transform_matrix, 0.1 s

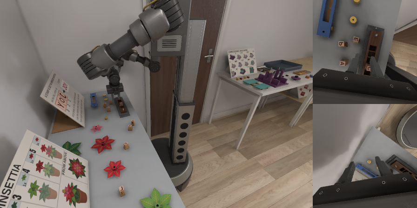R 406 -330 987, 30 -6 -95, -83 47 -29, 60. L 379 -66 884, 10 -33 -94, -96 -28 0, 32. Base. Camera 194 921 1441, -10 -84 -54, -99 11 1
right matrix: -0.464 -0.834 0.300 0.406 -0.882 0.468 -0.063 -0.330 -0.088 -0.293 -0.952 0.987; gripper: 0.060
left matrix: 0.262 -0.960 0.095 0.379 -0.903 -0.278 -0.326 -0.066 0.340 -0.001 -0.941 0.884; gripper: 0.032
base: 0.000 0.000 0.000

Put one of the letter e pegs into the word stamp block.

right matrix: -0.464 -0.834 0.299 0.406 -0.882 0.468 -0.062 -0.331 -0.088 -0.293 -0.952 0.987
left matrix: 0.250 -0.964 0.094 0.418 -0.904 -0.268 -0.334 -0.095 0.347 -0.002 -0.938 0.880
